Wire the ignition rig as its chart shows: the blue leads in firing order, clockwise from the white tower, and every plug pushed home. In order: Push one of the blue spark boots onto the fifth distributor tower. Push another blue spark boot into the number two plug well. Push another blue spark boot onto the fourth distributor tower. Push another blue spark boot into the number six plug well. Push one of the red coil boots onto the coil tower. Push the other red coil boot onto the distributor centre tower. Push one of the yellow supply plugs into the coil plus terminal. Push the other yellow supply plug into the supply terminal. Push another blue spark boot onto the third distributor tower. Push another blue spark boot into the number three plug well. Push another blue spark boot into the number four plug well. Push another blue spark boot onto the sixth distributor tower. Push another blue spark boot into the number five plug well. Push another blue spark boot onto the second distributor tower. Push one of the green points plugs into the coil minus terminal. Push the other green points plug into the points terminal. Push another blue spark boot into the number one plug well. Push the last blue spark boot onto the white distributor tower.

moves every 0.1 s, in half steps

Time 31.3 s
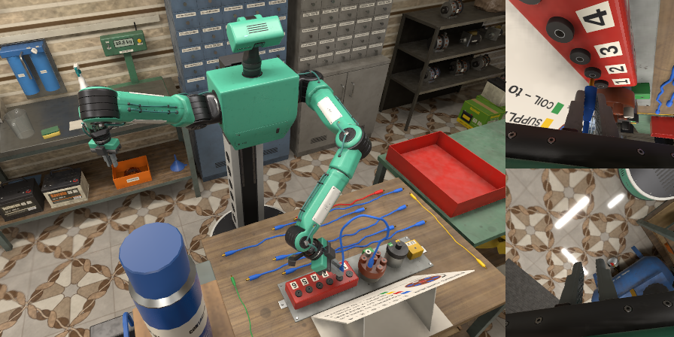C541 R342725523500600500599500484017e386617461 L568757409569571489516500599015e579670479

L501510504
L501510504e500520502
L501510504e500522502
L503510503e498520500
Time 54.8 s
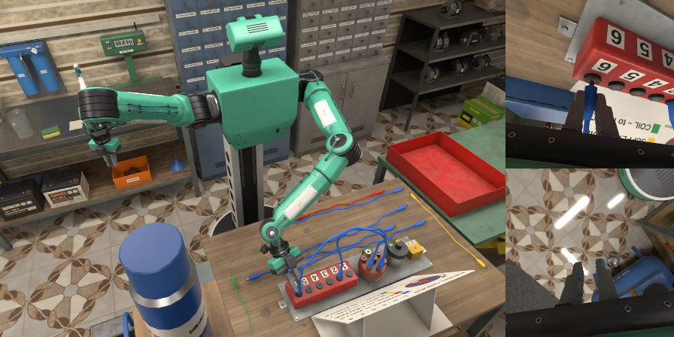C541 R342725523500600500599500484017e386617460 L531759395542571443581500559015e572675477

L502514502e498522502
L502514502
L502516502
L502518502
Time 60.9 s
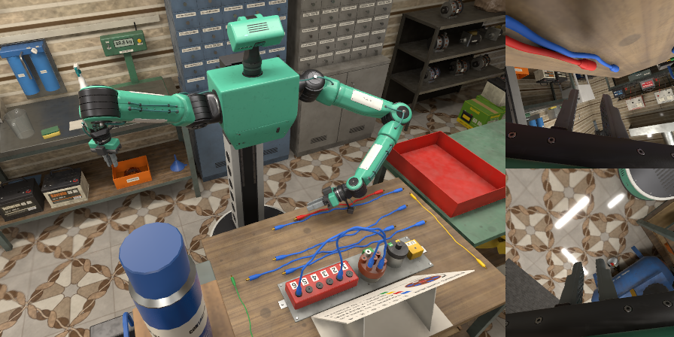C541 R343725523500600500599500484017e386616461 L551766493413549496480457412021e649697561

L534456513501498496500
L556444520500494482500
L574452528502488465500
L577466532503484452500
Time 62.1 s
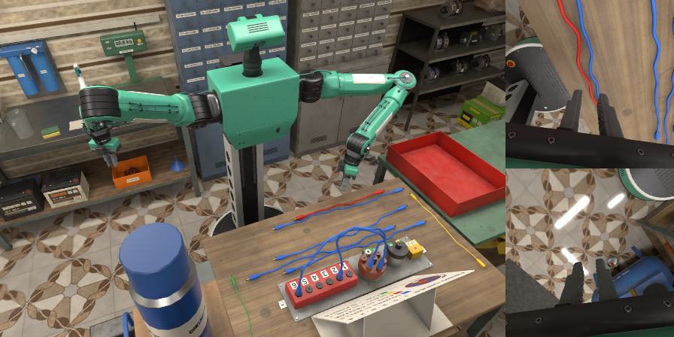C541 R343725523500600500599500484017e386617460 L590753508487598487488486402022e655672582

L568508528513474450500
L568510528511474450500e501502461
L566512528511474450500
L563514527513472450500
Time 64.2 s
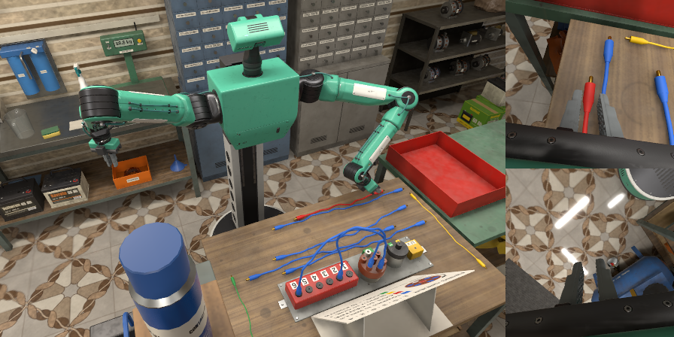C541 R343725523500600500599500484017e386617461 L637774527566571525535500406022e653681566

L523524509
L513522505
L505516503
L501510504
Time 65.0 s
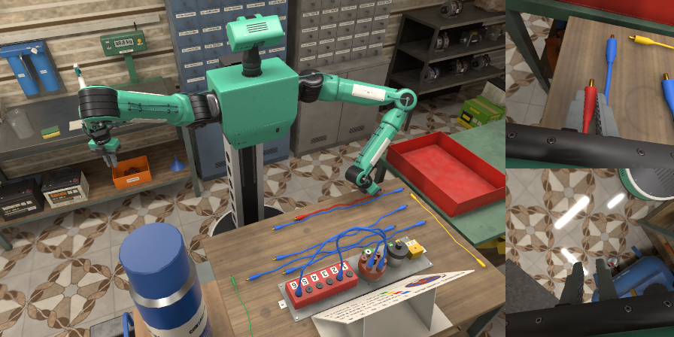C541 R342725523500600500599500484017e386616460 L639779528567570525536499407015e653683566

hold
hold
hold
L498494484496500511500
L495476460492502520500
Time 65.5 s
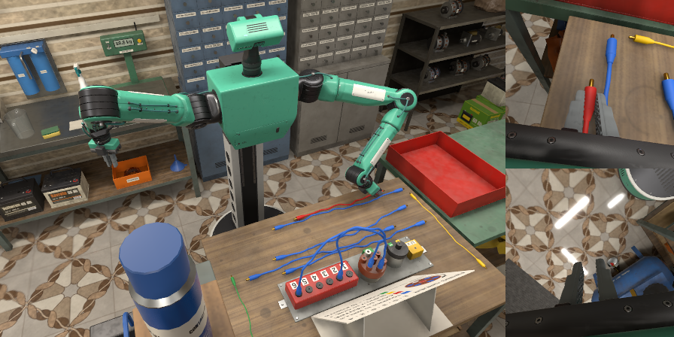C541 R342725523500600500599500484017e386617460 L639778526565572525536500407015e653682567

L492464430489506531500
L488460412487512540500e508458517
L488458404484516547500
L488458404484518549500
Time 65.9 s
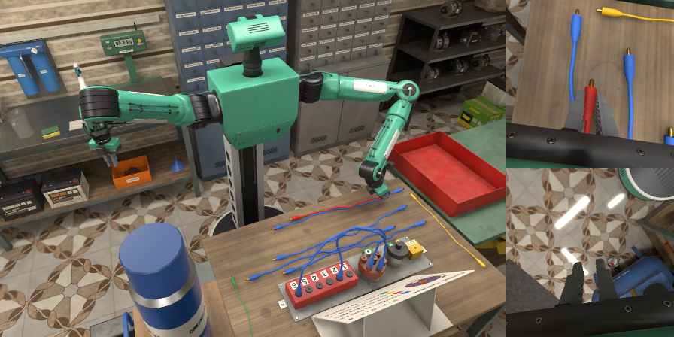C541 R343725523500600500599500484017e386617461 L638772512548586515530500405015e654675570

L490456404489520550500
L491452397489520552500
L490450394491520551500
L490448392491520549500
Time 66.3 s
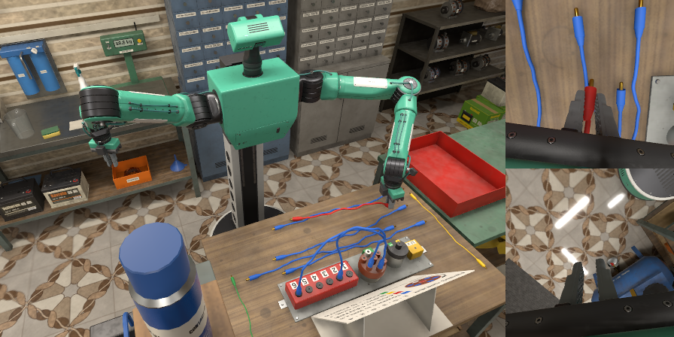C541 R343725523500600500599500484017e386617460 L635761487510599502514501401015e655672568

L488448392493520551500e494492436
L485448397497520550500e489498423
L483450397499520549500
L480456402499520551500
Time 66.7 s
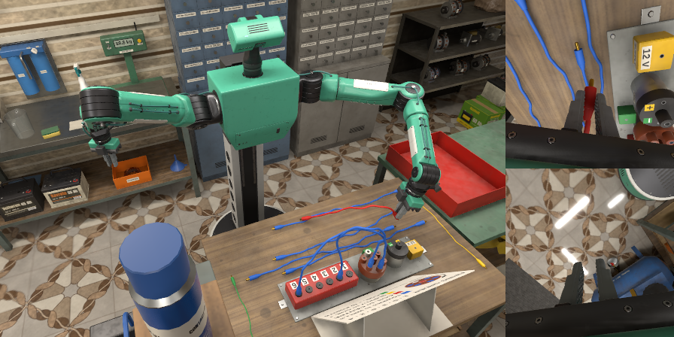C541 R343724523500600500599500484017e386617460 L633751464474597501499501400015e652672553

L479462408501518551500
L480464414503516549500
L480470420504514544500
L479478427505510538500
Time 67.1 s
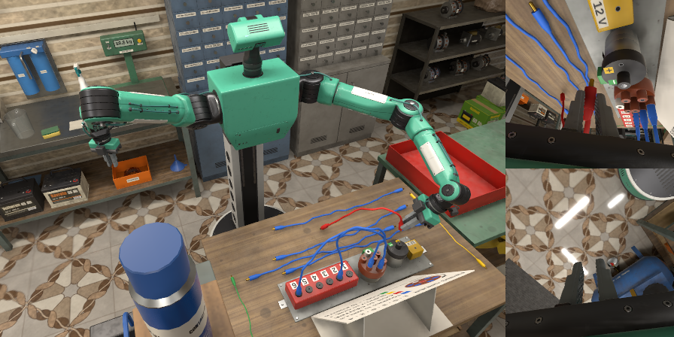C541 R343725523500600500599500484017e386617461 L629743445442581508486500401015e643679530

L480488439504506526500
L483496453502502518500
L490500476
hold
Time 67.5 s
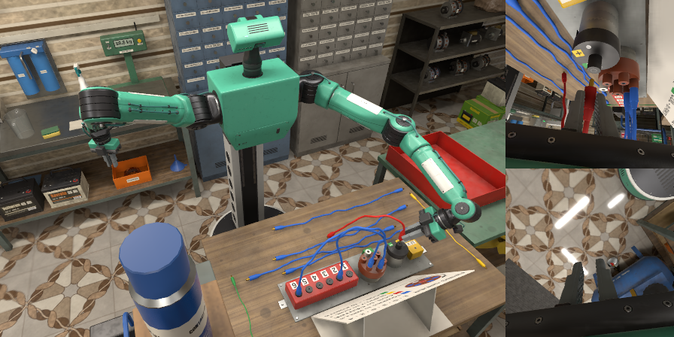C541 R343725523500600500599500484017e386617461 L625742434431571511484500401015e632684515

hold
hold
hold
hold
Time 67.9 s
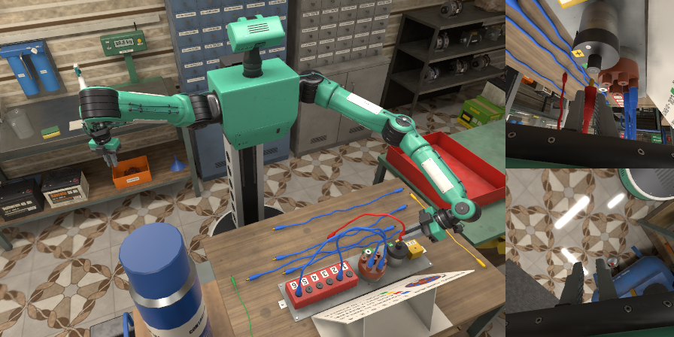C541 R343725523500600500599500484017e386617461 L625742435431572511484499401015e632683515

L498498502
hold
hold
hold
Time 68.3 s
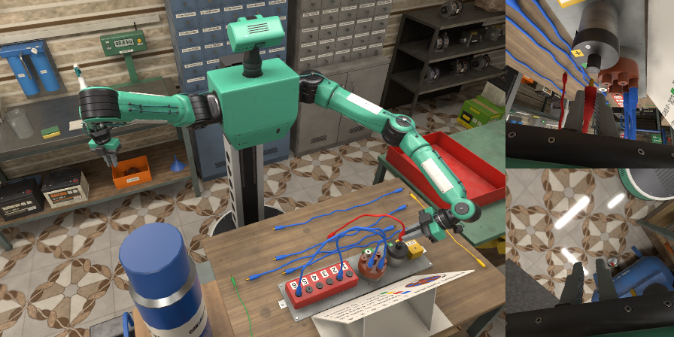C541 R343725523500600500599500484017e386617461 L625742434431572511484500401015e632683515

L500502502
L500506502
L500508502e489500486
L500510502
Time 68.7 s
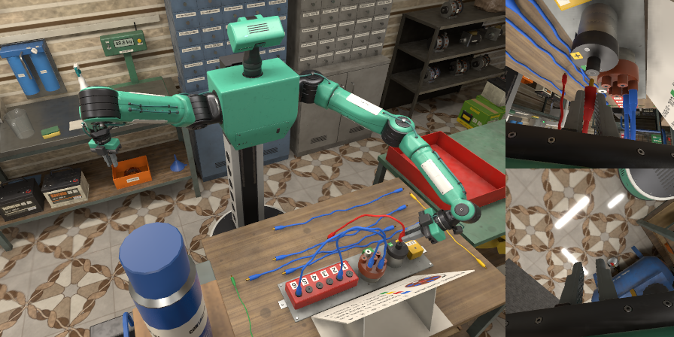C541 R343725523500600500599500484017e386617461 L625743434431572511484500401015e632684514

L500510502
L499510504
L499508504
L501510504
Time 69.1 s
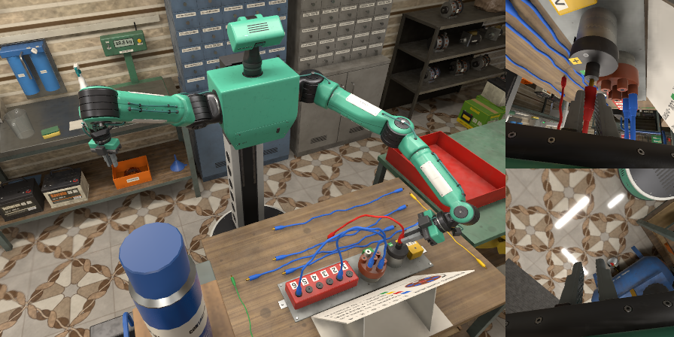C541 R343725523500600500599500484017e386617461 L625745434431572511484500401015e631684513

L501512504
L498516502
L497518503
L497516503
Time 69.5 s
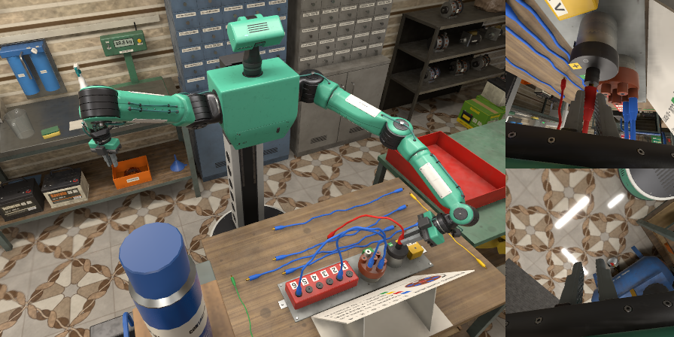C541 R343725523500600500599500484017e386616461 L626748434431572511484500401015e630686512

L495516503
L495520503
L495524503502500500500
hold
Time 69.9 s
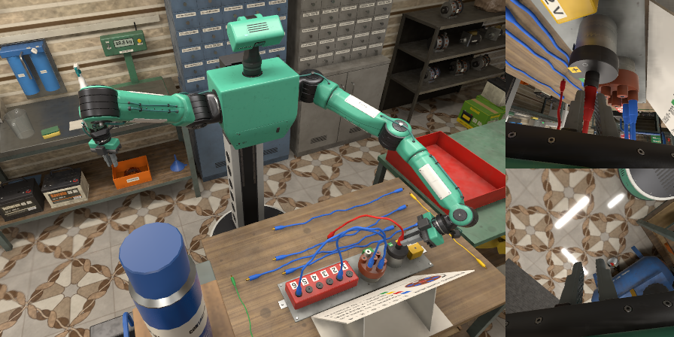C541 R343725523500600500599500484017e386616461 L626749434431571511484499401015e629687512

hold
L497506503
L501500504500500498510
L501498504500500498507
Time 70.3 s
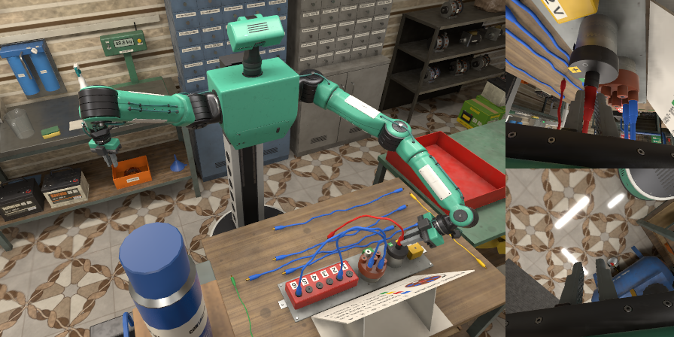C541 R343725523500600500599500484017e386617461 L626749434431571511484500401015e629687512

hold
hold
L501494504
L506486501
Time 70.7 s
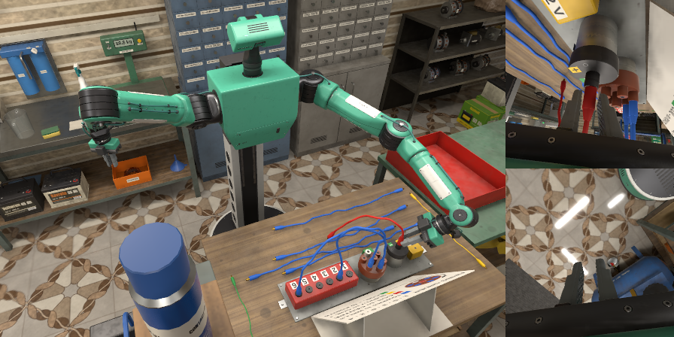C541 R343725523500600500599500484017e386617461 L626749434431572511484500401022e630686512

L516476498
L532456497
L543442498500498500500
L525444509502490500500
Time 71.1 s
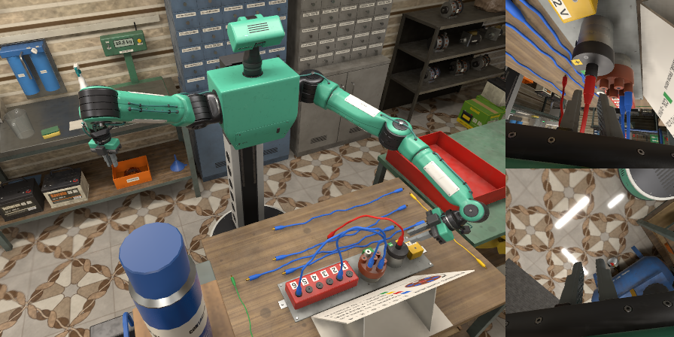C541 R343725523500600500599500484017e386616461 L632741433431572511485500401022e627683509

L495456522504484499500e555472559
L483462533504480499500e566472581
L472470539506468499500e567478596
L459482544510454500500e566484610
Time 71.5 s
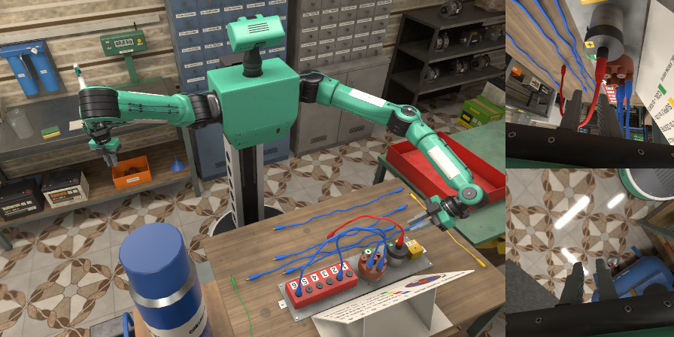C541 R343725523500600500599500484017e386617461 L630733438431573502501503400022e641677525

L448492549512446499500
L444498552515442501510
L440502553513442503500
L436510552513442503500
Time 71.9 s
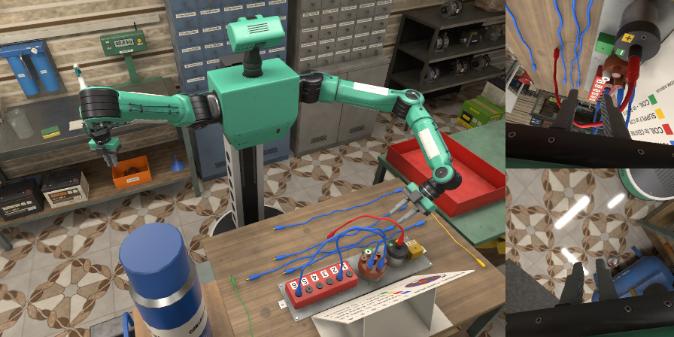C541 R343725523500600500599500484017e386617461 L620732447434574484535512407032e651675550

L432514550513444503500
L429518549513444505500e513486573
L431524547512444508500e509482555
L430528543510444508500e506484546
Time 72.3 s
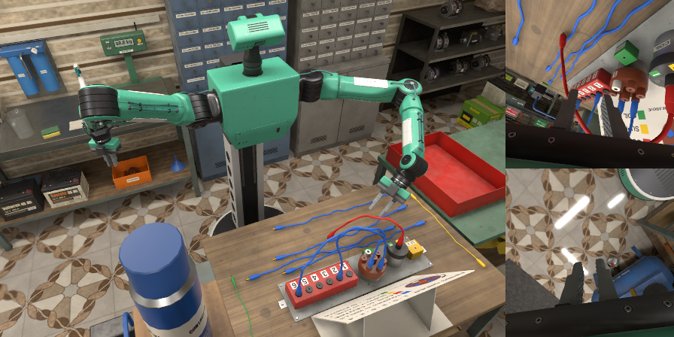C541 R343724523500600500599500484017e386616461 L604736458444575463573522435032e654671566

L435530537510448508500
L440528532509450510500
L445532529509454510500
L444536525506456509500e498516492
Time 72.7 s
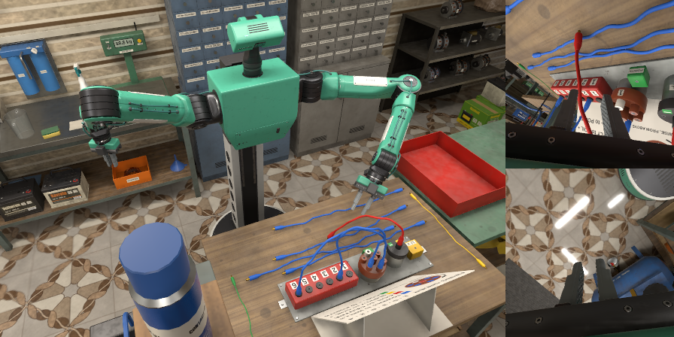C541 R343725523500600500599500484017e386617460 L592742464455574451588529463032e655670570

L441540522506458509500e496548493
L442550517504464509500e492574492
L448562514502472508500
L459564507501482504500
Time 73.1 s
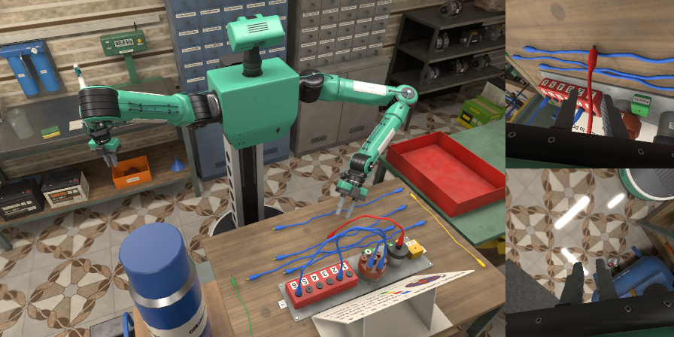C541 R343725523500600500599500484017e386616461 L579754468466574442593536491032e653683567

L472556502
L487538499
L496516501
hold
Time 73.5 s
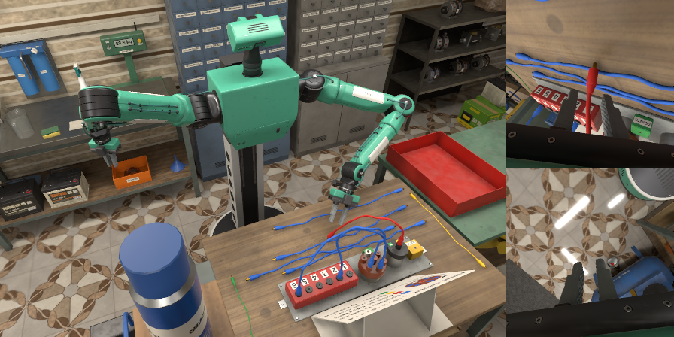C541 R343725523500600500599500484017e386616461 L575763468468574441593537495032e651690565

hold
L492518492500500498500
L485538481501502496500
L483546477501502496500
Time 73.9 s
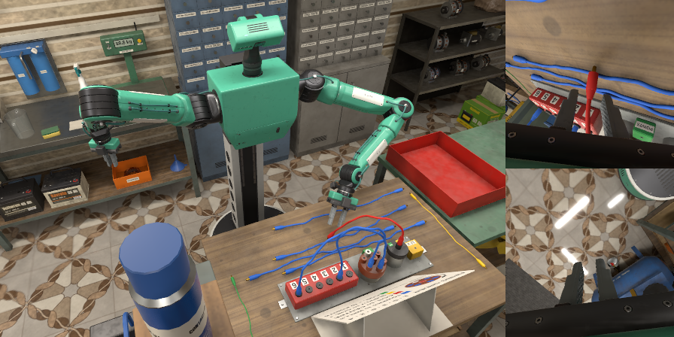C541 R343725523500600500599500484017e386616461 L573767466468574441593535494032e650693561

L485540481501502496500
L489532486
L491524488
L494512493
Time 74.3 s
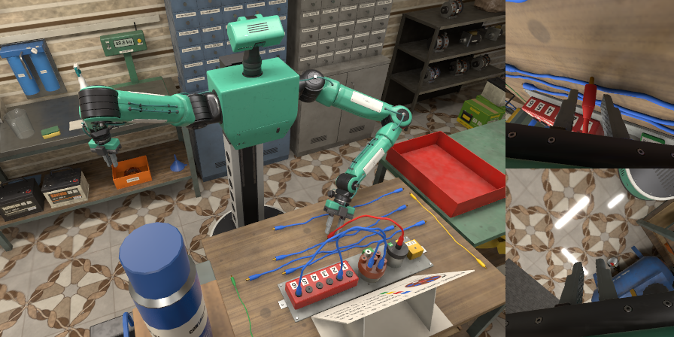C541 R343725523500600500599500484017e386617461 L571774462469575442594533493032e647699556

hold
hold
L500498502500500500468
hold
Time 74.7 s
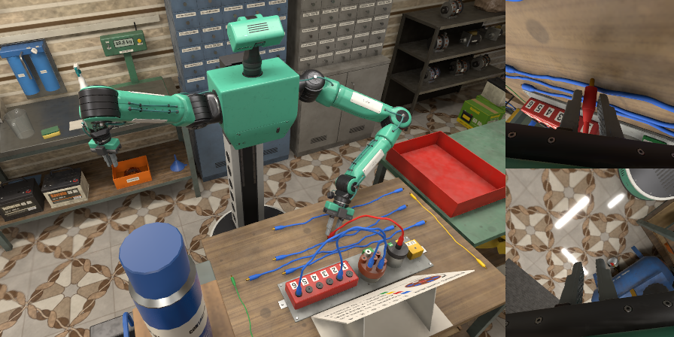C541 R343725523500600500599500484017e386617461 L571775461469575442594533494022e647699555

hold
hold
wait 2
L504472499e507478496
L510444491498498498500e511464495
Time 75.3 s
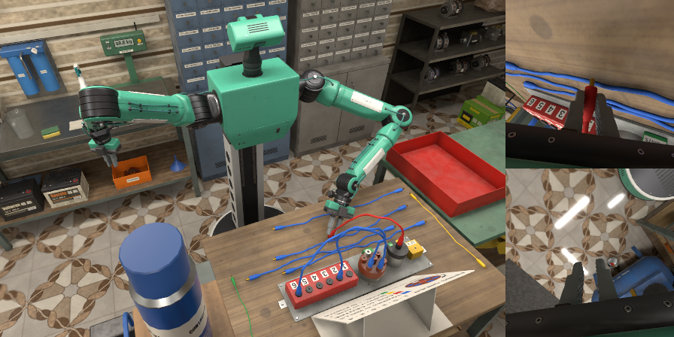C541 R343725523500600500599500484017e386617461 L571771461469575442594533494015e648698555

L523424474494488493500
L533416458493476489500
L542418443494466483500
L550428433493458479500
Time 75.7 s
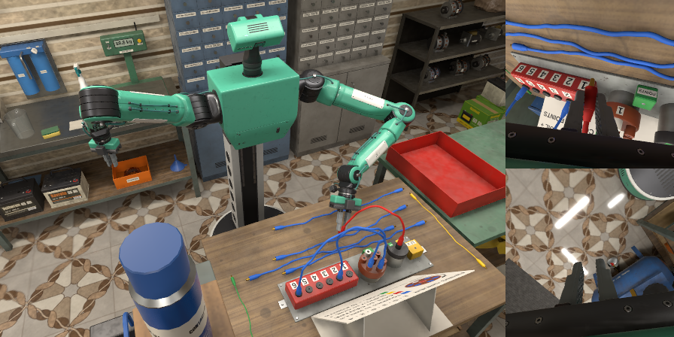C541 R343725523500600500599500484017e386617461 L579755451488575435596524511015e649693553

L555438426495454477500e481500435
L556446422495454477500e476494421
L556454424499454476500
L553464428501456477500
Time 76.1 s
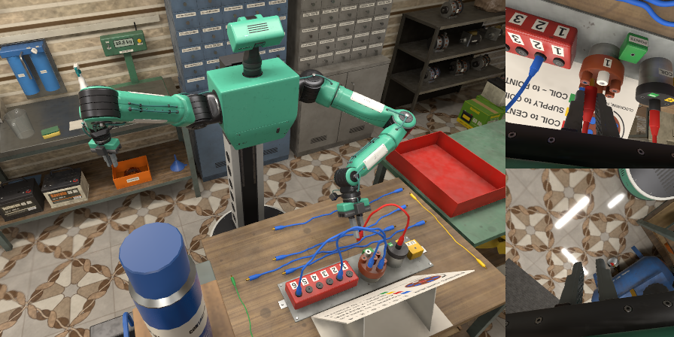C541 R343725523500600500599500484017e386617461 L591744435523573435590509542015e644692538

L548474434502462481500
L543486439503470485500e464496432
L536498451502480491500e473498453
L527508465501490496500e484502475
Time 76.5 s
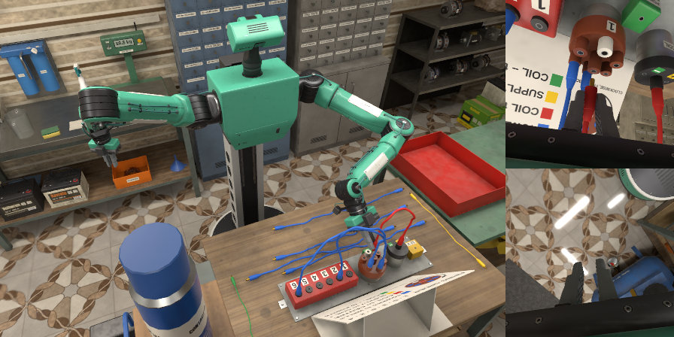C541 R342725523500600500599500484017e386617461 L599742422541571443581500558015e637692524

L517510484e491504490
hold
hold
hold
